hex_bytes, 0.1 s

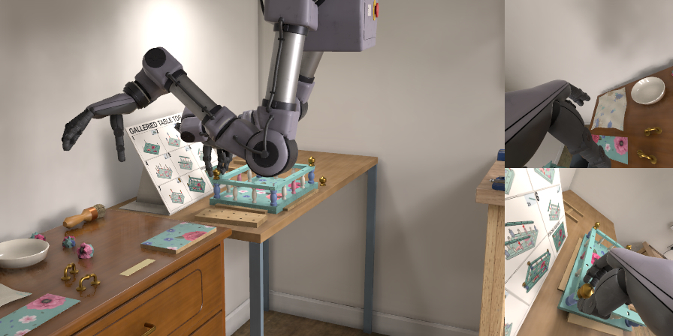R -123 494 2057, 0 100 -1, 62 1 79, 30, tips 15 25 124, 22 69 126, 5 69 125, -11 41 63, -27 39 56. L -346 288 1404, -21 93 -29, 96 26 13, 96, tips 15 12 123, 26 -105 124, 5 -106 125, -16 -106 122, -40 -102 103. Base. Camera 604, 0 23 97, 100 1 0

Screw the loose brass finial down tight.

8027FB8018047F658BB2B8008008008008008008008008008017FA80C8027F880D800800800800800800000800800800800800800800800800800800800800800800800800800
